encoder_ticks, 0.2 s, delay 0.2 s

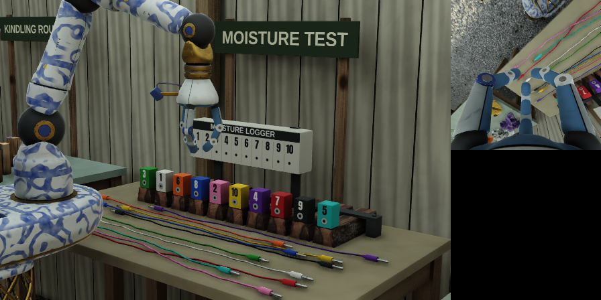R joints 28 14 -50 103 12 69 -98, 199 -381 1108, 0 0 -100, 95 31 0, 22, tips 0 -19 147, 16 10 147, -16 10 147. Torso joints 565. Base. Camera -884 -1360 1364, 76 63 -18, 64 -77 1
2361,2210,1485,3216,2179,2829,929,22,0,-19,147,16,10,147,-16,10,147,565,0,0,2048

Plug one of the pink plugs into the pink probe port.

2393,2308,1478,3192,2264,2793,1064,22,0,-19,146,17,10,147,-17,10,147,565,0,0,2048
